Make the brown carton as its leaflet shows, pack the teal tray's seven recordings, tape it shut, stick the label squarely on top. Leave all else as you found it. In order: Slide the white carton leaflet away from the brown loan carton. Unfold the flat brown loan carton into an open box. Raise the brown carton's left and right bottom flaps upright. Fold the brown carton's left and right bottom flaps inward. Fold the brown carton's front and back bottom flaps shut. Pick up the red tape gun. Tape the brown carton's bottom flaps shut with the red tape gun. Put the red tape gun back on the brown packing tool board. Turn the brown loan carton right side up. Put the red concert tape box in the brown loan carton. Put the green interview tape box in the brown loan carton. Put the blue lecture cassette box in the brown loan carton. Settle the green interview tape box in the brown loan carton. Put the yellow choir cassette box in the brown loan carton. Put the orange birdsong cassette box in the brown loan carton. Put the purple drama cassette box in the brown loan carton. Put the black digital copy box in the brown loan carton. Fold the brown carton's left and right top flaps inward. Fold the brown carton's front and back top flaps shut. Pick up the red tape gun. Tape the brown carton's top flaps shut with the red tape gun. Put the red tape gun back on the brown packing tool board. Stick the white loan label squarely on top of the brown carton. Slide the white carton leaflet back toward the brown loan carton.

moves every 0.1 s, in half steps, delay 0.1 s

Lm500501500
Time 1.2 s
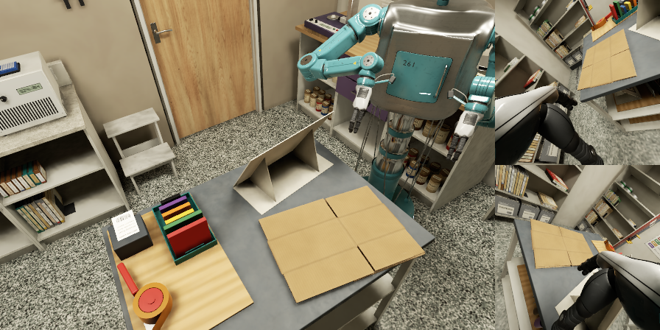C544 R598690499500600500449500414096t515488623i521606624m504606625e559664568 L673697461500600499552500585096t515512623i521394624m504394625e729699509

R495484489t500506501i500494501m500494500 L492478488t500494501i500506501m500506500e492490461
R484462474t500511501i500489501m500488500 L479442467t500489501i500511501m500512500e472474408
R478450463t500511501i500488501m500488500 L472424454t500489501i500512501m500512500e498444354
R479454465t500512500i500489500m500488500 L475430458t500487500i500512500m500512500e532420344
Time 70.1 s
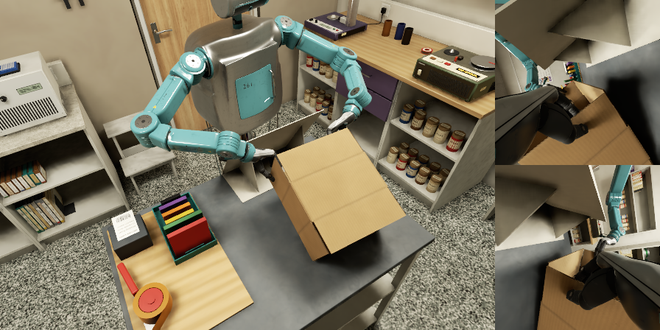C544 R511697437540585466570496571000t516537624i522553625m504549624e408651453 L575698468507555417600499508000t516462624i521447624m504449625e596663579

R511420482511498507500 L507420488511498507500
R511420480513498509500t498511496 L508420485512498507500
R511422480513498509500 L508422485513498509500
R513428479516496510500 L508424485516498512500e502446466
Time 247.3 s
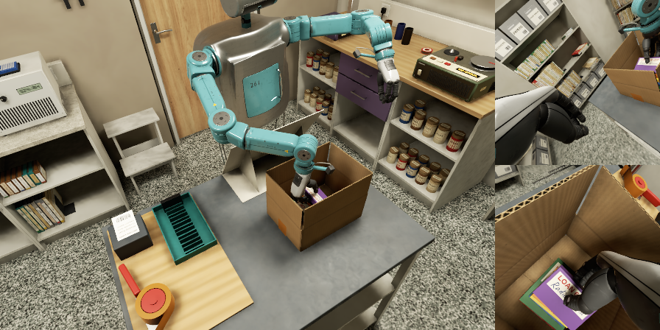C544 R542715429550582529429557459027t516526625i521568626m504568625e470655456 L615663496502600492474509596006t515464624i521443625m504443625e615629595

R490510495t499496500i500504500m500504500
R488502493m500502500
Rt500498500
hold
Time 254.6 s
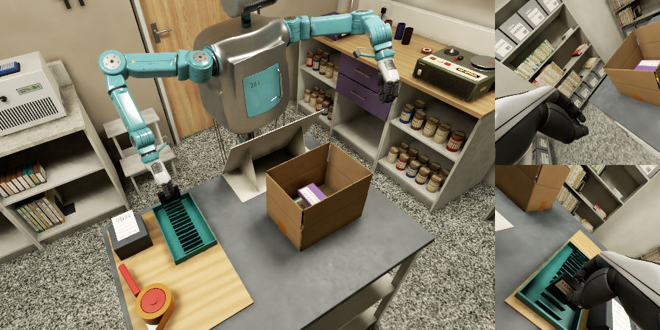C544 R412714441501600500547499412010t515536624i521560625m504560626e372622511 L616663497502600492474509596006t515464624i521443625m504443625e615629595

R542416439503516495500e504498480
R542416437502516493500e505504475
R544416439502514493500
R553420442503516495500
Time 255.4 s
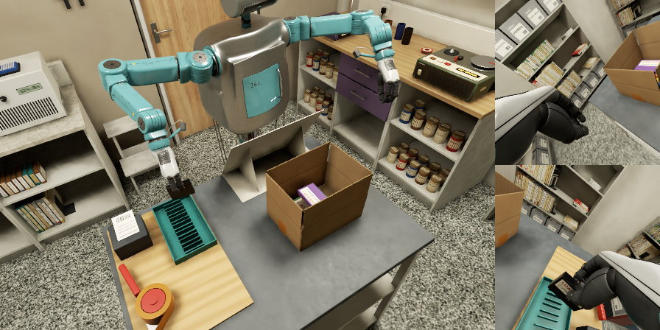C544 R435682418509599505524503403010t515536624i521560625m504560626e377623496 L615663496502600492474509596006t515464624i521443625m504443625e615629595

R609476480512524498500
R610480483514524498500
R610482485514524498500
R610484485514524498500
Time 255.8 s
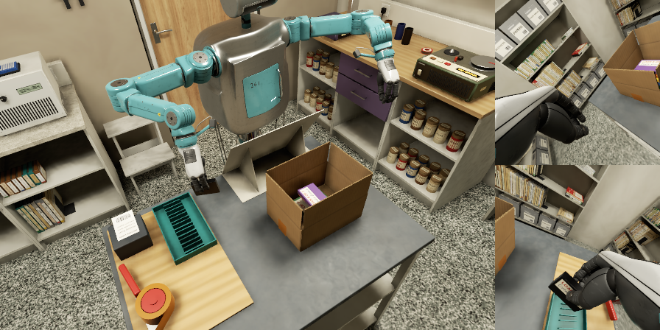C544 R458677414512598513507513401010t516535624i521560625m504560625e388631477 L615663496502600492474509596006t515464624i521443625m504443625e615629595

R610484485514524498500e601532419
R609482486514526498500
R609480486512526498500
R610484490512524498500
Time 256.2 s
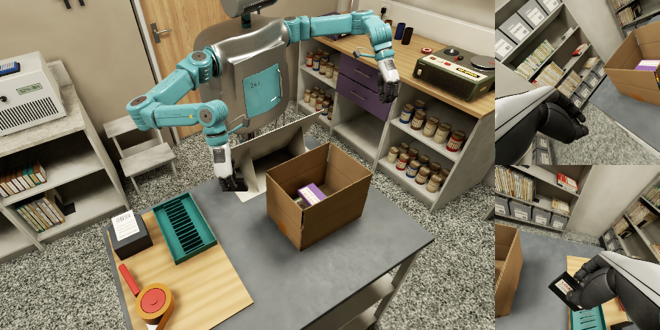C544 R481674411517596521489523403010t516535624i521560625m504560625e408638459 L615663496502600492474509596006t515464624i521443625m504443625e615629595

R610486492514526498500
R609490502516530497500
R609494515515534495500
R604502531515538493500
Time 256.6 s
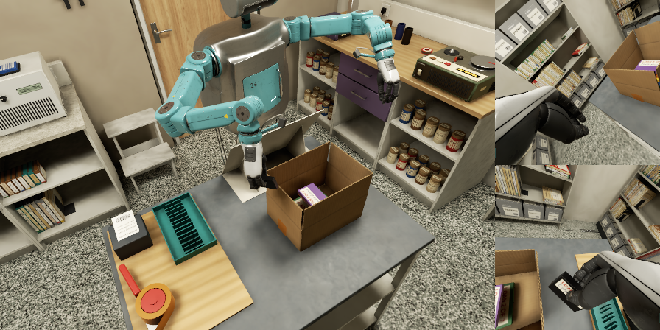C544 R504671411523593528471534411010t516535624i521560625m504560625e433640451 L615663496502600492474509596006t515464624i521443625m504443625e615629595

R599506543517542493500e590498500
R595510551517544493500e581492505
R594512555516544491500e575482507
R595514557516544491500e574486511
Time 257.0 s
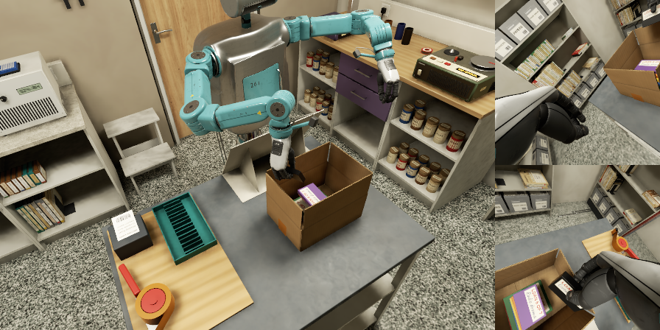C544 R525672420536588529448545428010t516535624i521560625m504560625e453639450 L615663496502600492474509596006t515464624i521443625m504443625e615629595

R592518556517544493500e576496517
R581538547517540495500
R565562537515532495500
R537588520512518498500
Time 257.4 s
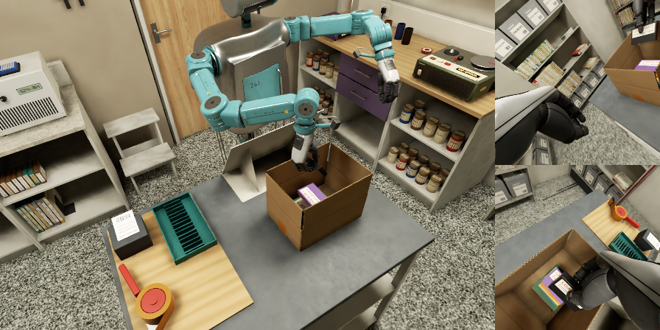C544 R543678430549583527432555452010t516535624i521560625m504560625e469638453 L616663496502600492474509596006t515464624i521443625m504443625e615629595

R516604504509506502500
R503606497
R499596498501500502500
R500572500
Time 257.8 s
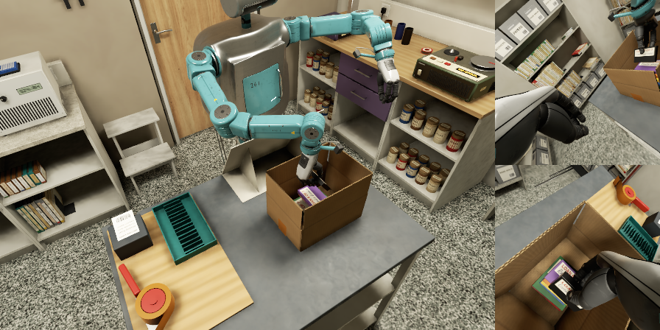C544 R547699432550582529429557458010t516535624i521560625m504560625e474648456 L615663496502600492474509596006t515464624i521443625m504443625e615629595

R500550500t500511497i499493498m500494498
R498528499t500504499i500498499m500498499
R493514496t500499500i500501500m500501500
R489508493t500499500i500502500m500501500
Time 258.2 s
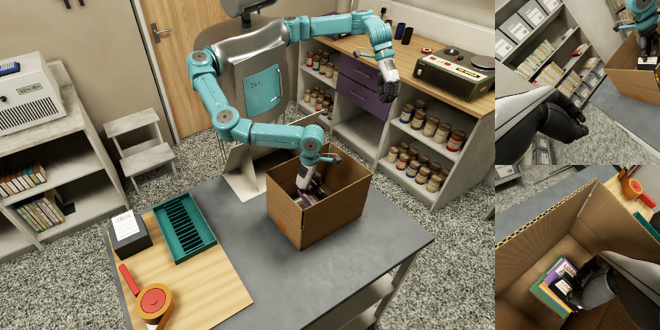C544 R547708432549582529429557458011t515534625i521561625m504560626e474654458 L615663496502600492474509596006t515464624i521443625m504443625e615629595

R488508493t500501500i500499500
R488508493t500500499i500501500e488498495
R488510493t500499500i500502500m500502500e488498495
R488514493t500491499i500509500m500508499
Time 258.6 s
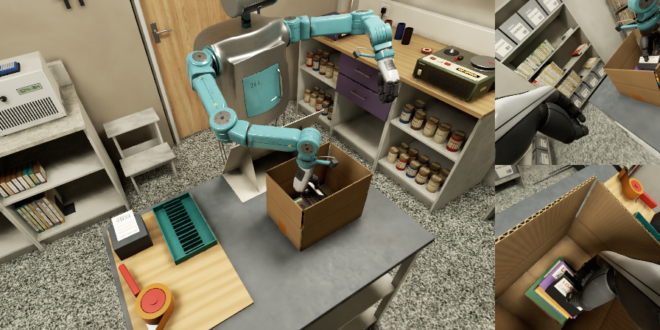C544 R544710430549582529429557458015t515533624i521563625m504562626e472654457 L615663496502600491474509596006t515464624i521443625m504443625e615629595

R490518495t500495500i500503500m500504499
R494518495t500492500i500506500m500506500
R494516495t500497500i500502500m500502500
R490508495t500497500i500504500m500503500
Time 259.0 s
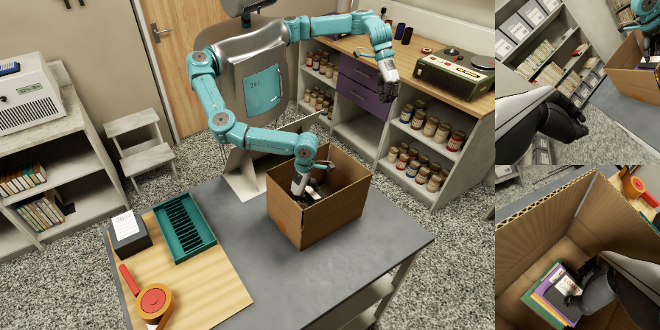C544 R542713429549582529429557458028t515525624i521569625m504568625e471655457 L615663496502600492474509596006t515464624i521443625m504443625e615629595

R486504494
R490502495i500504500
Rt500499500
Ri500503500
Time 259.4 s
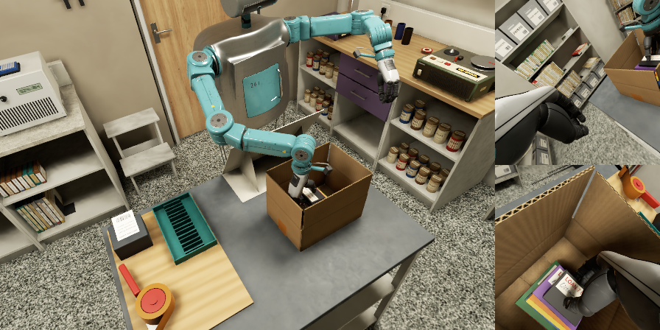C544 R540714428549582529429557458032t515524624i521571625m504571625e469656456 L615663496502600492474509596006t515464624i521443625m504443625e615629595

Ri500502501
hold
R502480499 L502502499500498500500
R505438503 L509506502500496500500
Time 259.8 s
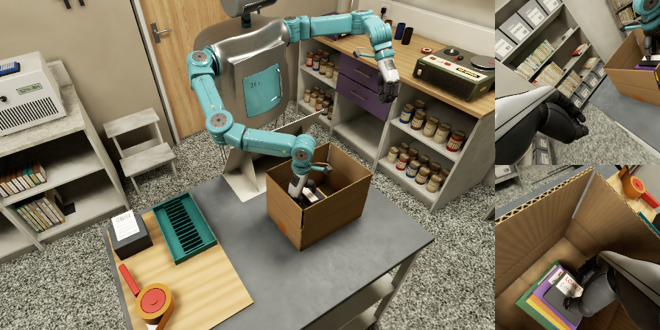C544 R540714428549582529429557458033t515523624i521573626m504571625e469656456 L615663496502600491474509596006t515464624i521443625m504443625e615629595

R505402503 L514508504500494500500
R501386502i500498500 L514508506500492500500
R493388498t500505500i500493499m500495500e497444489 L514508506500492500500
R490388495500496500500t500510500i500488499m500490500e495444491 L514510504500494500500
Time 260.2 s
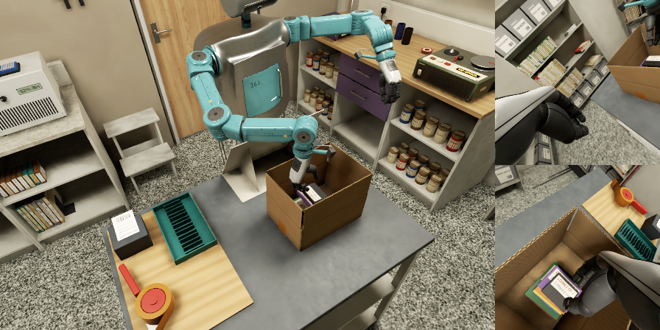C544 R541694428549582528429557458033t515523624i521572626m504571625e468649454 L618665497502600492469509595006t515464624i521443625m504443625e615630596

R494406495496486499500t500511500i500487500m500488500e502452493 L516508504500494500500
R510438497487468500500t500503500i500498500m500499500e506464498 L516508504500492500500
R522470497482456501500t501514496i499491497m501496498 L516508504500492500500
R529490498479450500500t500502500i500497500m500497500 L514510504500492500500
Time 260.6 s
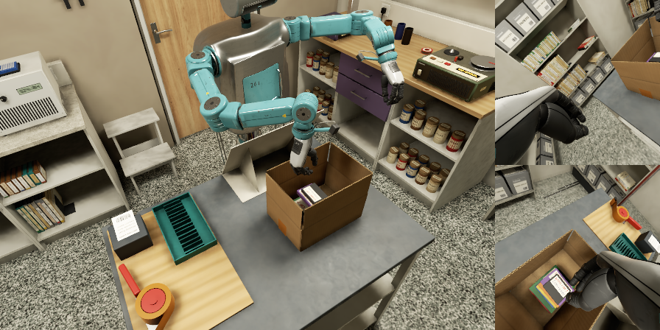C544 R541678427545584530437554445014t515533624i521561625m504562625e468639453 L621666498503600492465509593006t515464624i521443625m504443625e615630597

R529498500479450500500t501506498i500495499m500497499 L514508504500492500500
R529498500479450500500t502516494i499489496m500494498 L514508504500494500500
R529496500479452500500t500497501i500501500m500501500 L516508506500494500500
R529498500479452498500t500504499i500497499m500498500 L516510506500492500500
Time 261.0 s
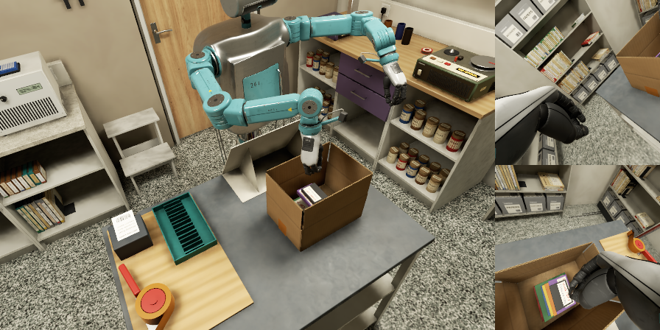C544 R546677427533589532461544419000t516544621i520554623m504556623e471637454 L624668499503600492460509591006t515464624i521443625m504443625e615631597

R527498500479450498500t499493503i501504502m500502502 L514510504500492500500
R527500498479450500500t500501500i500499500m500500501 L514510504499494498500
R527498500479452500500t500495502i500503502 L514508504499494498500
R528498502481452499500e496492499 L514508504500492500500
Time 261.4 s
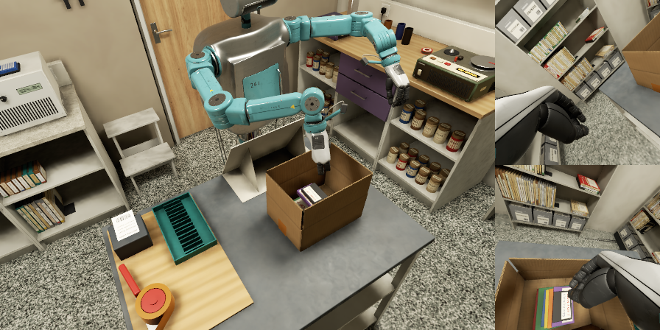C544 R551677427522593528493530405001t515540623i521555624m504557625e472637454 L627670500504600492455509589006t515464624i521443625m504443625e615632598

R527498500480450498500i500502501e495494497 L514508504500492500500
R527498500479450498500 L516508504500492500500
R527498500479452500500 L516508504500494500500
R528500502479452500500 L514510504500494500500
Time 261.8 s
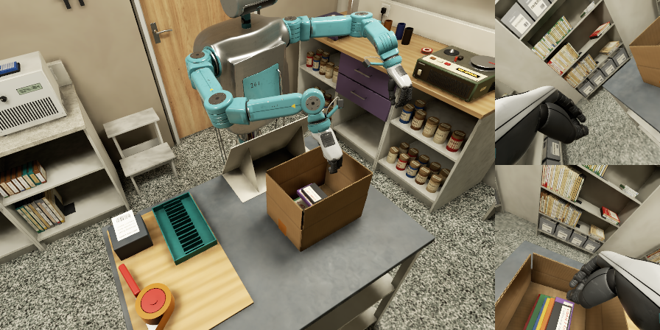C544 R557676427514597520528516405006t515537624i521557626m504557625e471636454 L630672501504600492450509586006t515464624i521443625m504443625e615633598

R528500502479450500500 L514510506500492500500
R526498503479450498500 L514510504500492500500
R525498501480452498500 L516508504500492500500
R525500501481452499500 L514508504500494500500
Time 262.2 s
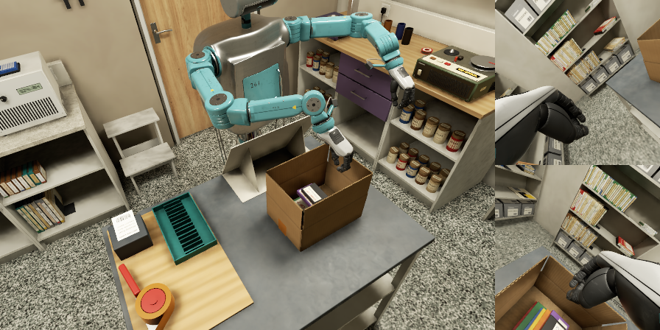C544 R562676427509599509559502420006t515537624i521558626m504557625e472637454 L633674502505600492446509584006t515464624i521443625m504443625e615634599

R525500501479450500500 L514508504500494500500
R526498503479450500500 L516510506500492500500
R521498502483460499500 L514508504
R511500501491478498500
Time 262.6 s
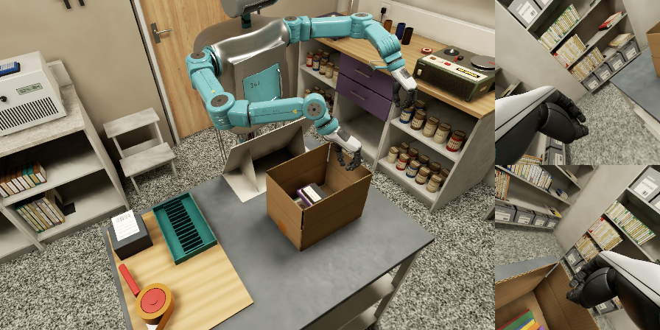C544 R567676427507600499581494442006t515537624i521558626m504557625e472638454 L636675502505600493442509581006t515464624i521443625m504443625e615634599

hold
R500500500
Re500492500
hold
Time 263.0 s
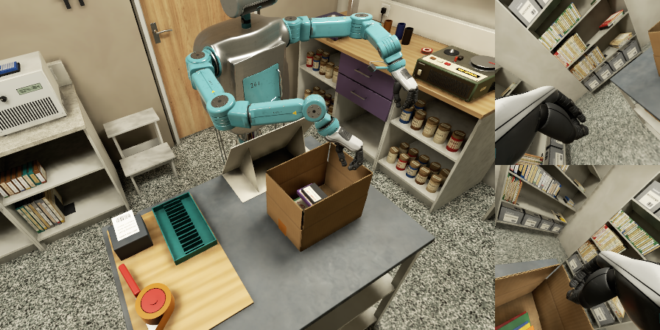C544 R568676427508600496586491450006t515537624i521558626m504557625e473639454 L637676503505600493442509581006t515464624i521443625m504443625e615635599

hold
L500500500500498500500
B500496491
B500490475
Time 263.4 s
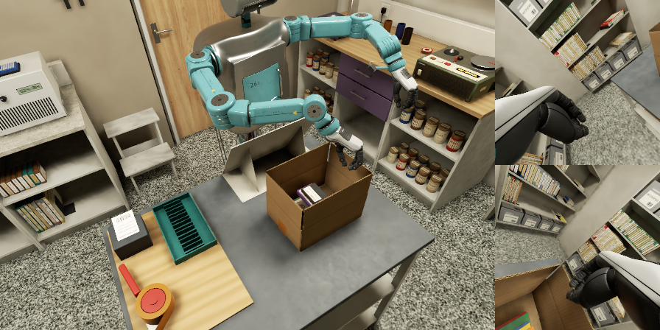C544 R568676426508600496586491450006t515537624i521558626m504557625e473638454 L637676503505600493441509580006t515464624i521443625m504443625e615634599

B499484458
B498479445
B498476438
B498476438
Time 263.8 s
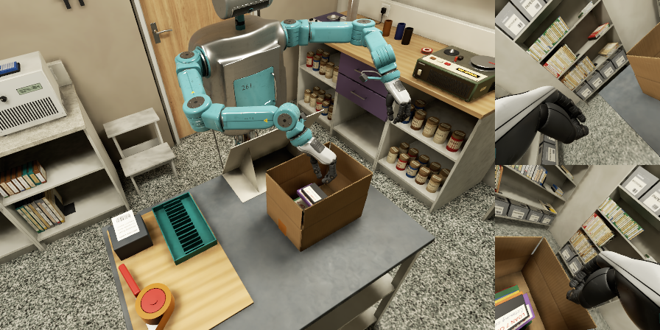C544 R541676412507600495579491439006t515537624i521558626m504557625e454638453 L620676478504600492453509588006t515464624i521443625m504443625e612634580

B498478444
B499482455
B500489471
B500496488
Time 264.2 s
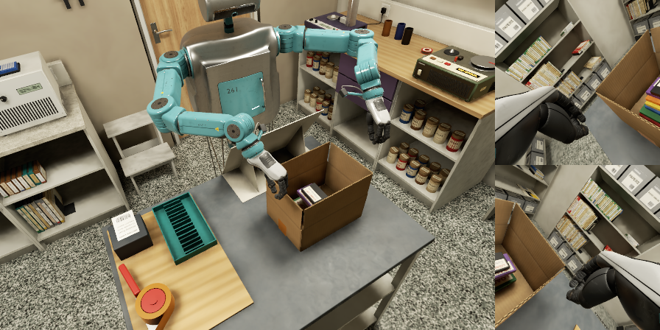C544 R508676400507600494568491427006t515537624i521558626m504557625e426638455 L596676453503600492467509594006t515464624i521443625m504443625e604634553

hold
hold
hold
hold
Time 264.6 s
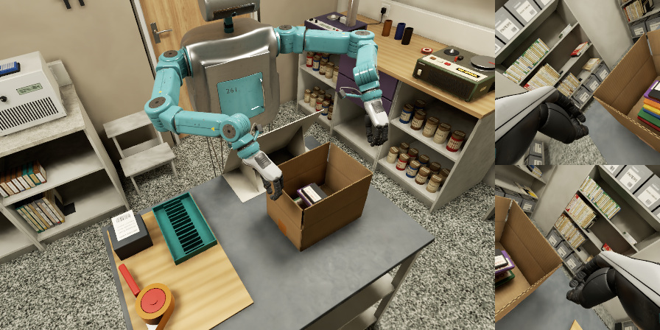C544 R507676401506600493568491427006t515537624i521558626m504557625e423638455 L595676453503600491468509594006t515464624i521443625m504443625e603634551

hold
hold
hold
Re496492501
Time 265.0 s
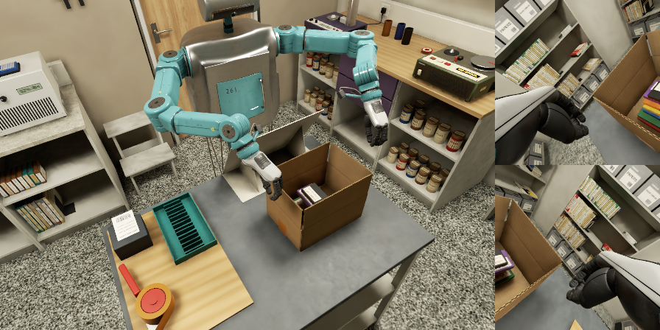C544 R507676400506600493567491427006t515537624i521558626m504557625e423638455 L595676452503600491468509594006t515464624i521443625m504443625e603634550

Re498472499
Re496460499
Re496454501
R500500500e501456502
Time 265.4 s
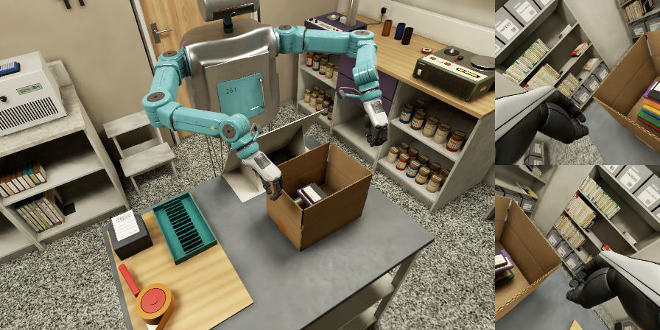C544 R507676400506600493567491427006t515537624i521558626m504557625e423633455 L595676452503600492468509594006t515464624i521443625m504443625e602634550

Re503458503
Re504460505
Re507464504
hold
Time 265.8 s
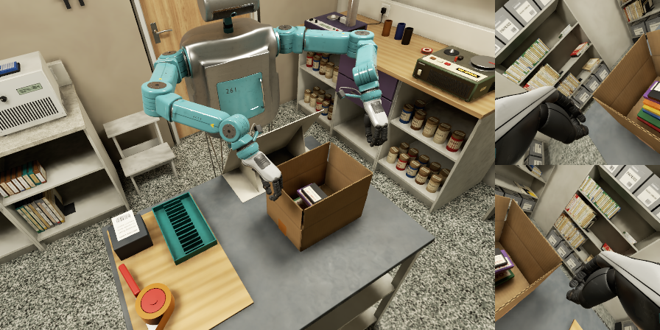C544 R507676400506600493567491427006t515537624i521558626m504557625e423624456 L595676452503600492468509594006t515464624i521443625m504443625e602634550

hold
hold
R508530498 L497530489
R515560495 L494562479
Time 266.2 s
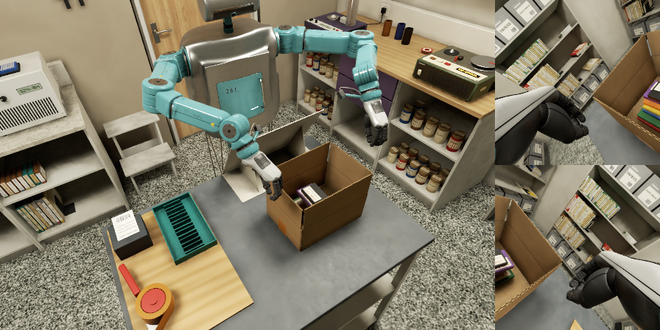C544 R507676400506600493567491427006t515537624i521558626m504557625e424622456 L595676452503600491468509594006t515464624i521443625m504443625e602634550

R519578494500502500500 L492580473500502500500
R519576492 L494576473
R519576494e536540502 L492576475
R522570497 L490570474500502500500
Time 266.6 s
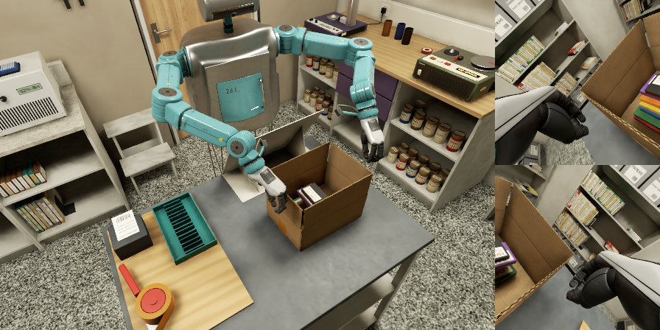C544 R510692399506600494567491426006t515537624i521558626m504557625e429630456 L593692447502600492469509595006t515464624i521443625m504443626e600640546

R534548509 L475548472
R544520522 L457520469
R551504531 L446504468e478502463
R552504532 L445502469e478496461
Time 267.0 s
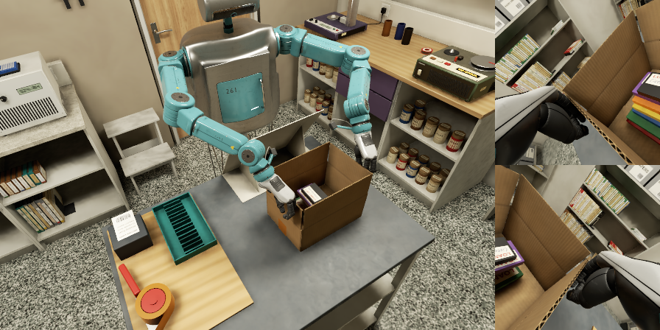C544 R518700401506600494567491426006t515537624i521558626m504557625e437636457 L587700441502600492470508595006t515464624i521443625m504443626e597645539

R554512532 L445508469
R554522532500500500500 L440518468
R552532532i501502500 L443532471
R544544528 L453544477i501496501
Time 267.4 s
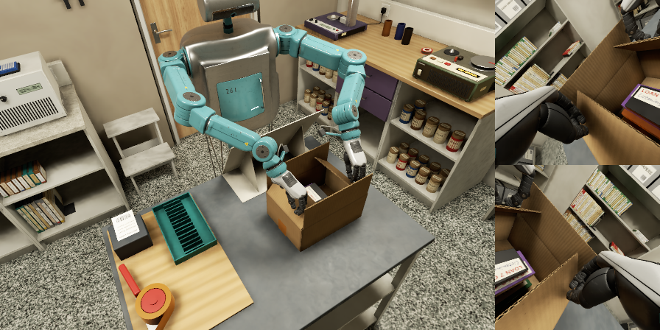C544 R527703406505600493566491425004t515537624i520555625m504557625e445637460 L577702435503600492469509595004t515464624i520445625m504443626e592646532

R534556521i502504501 L468556483500500500500
R521564515499498502500e535534521 L478564490501500498500
R508566506495500506500i500501501e529536520 L493568496502500493500
R494566495492500509500e518546519 L506568505503500489500i500501500
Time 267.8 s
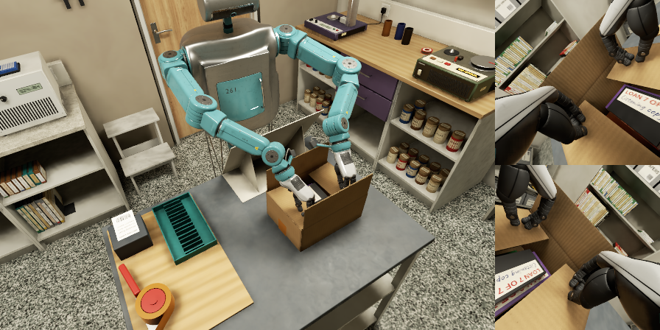C544 R533713410505600492567491426005t513538624i522558625m504557625e453644464 L571712432504600492470509595005t513463624i521442625m504443625e586651527

R479560487491500511500t502498501i499499500e504548513 L521562513504500486500
R468554483489500514500e497538509 L531552520506500486500
R465534479489500514500m500502502 L534536521507500483500
R467516481491502511500 L531518518506500486500
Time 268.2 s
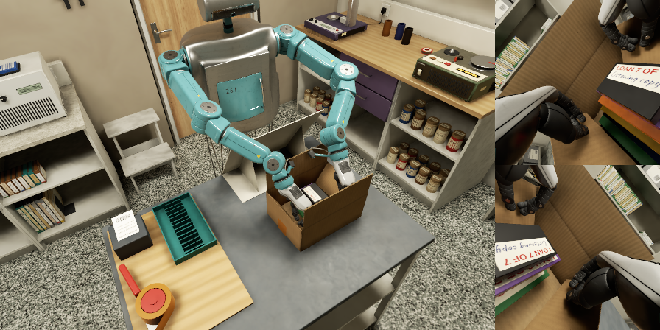C544 R529723408497599485568491427006t516536625i521558626m504556624e455652467 L575723434513599495471509595005t515464624i521443625m504444625e584656526

R477506486494502506500t500501499m500503502 L522506512503500491500m499498501
R492500494499502502500 L512500505
R512486507506500494500 L489486491496498507500m499498501
R532468517512500486500t499499500i500501499m499504501 L468468478493500519500t500503500i500497500m500495501
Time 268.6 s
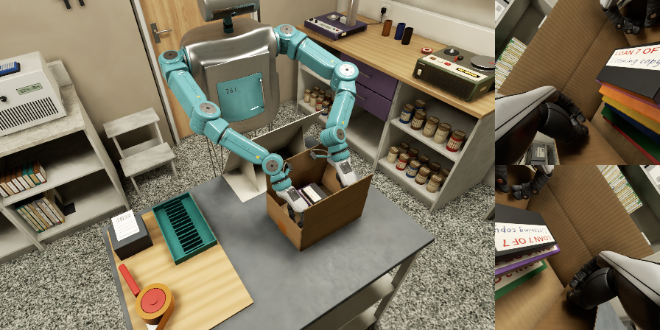C544 R527723407494598483567492427006t516537624i521558626m505557625e454652466 L577724436518598497471508595005t515464624i521443625m504443625e585656526

R532446515516500483500i500501500m499503501 L467446481492500523500t500508500i500492500m500489500
R518430511514500485500 L481428491493500519500t500513500i500486500m500485500e517470507
R495412506508500491500 L496412507495500512500t500518500i500483500m500480499e528458517
R478400504m500499500 L506400521t500521500i500482500m500483500e535450525
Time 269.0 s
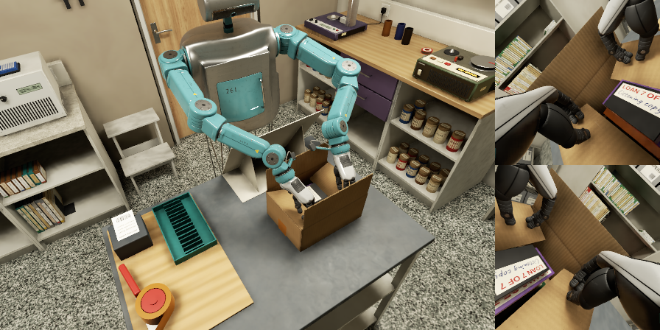C544 R533712410505600493567491426009t515536624i521559626m504560626e452648464 L571712432504600492470509595027t515473624i521432625m504430625e586653527

R468394504m500498499 L513396529t500519500i500483500m500485500e533450528
R465394502502500499500 L514396531t500513500i500487500m500490500e530450529
R465394502 L516396531e525452528
R468402504 L515402529e520456523
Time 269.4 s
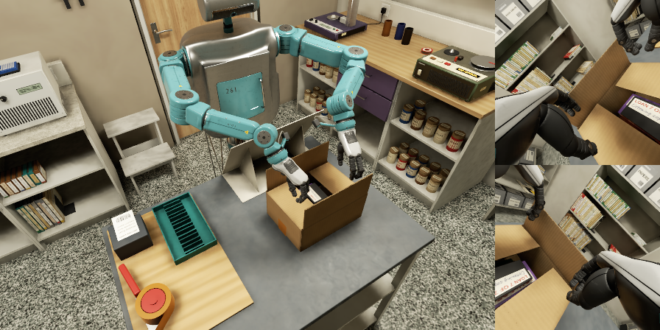C544 R527690411506600493566491426008t515536624i521559626m504558626e441635459 L573690438503600491470510595067t515494625i521412626m504412625e593642532

R478436503 L508436519e510472514
L502476508e503486503
hold
hold
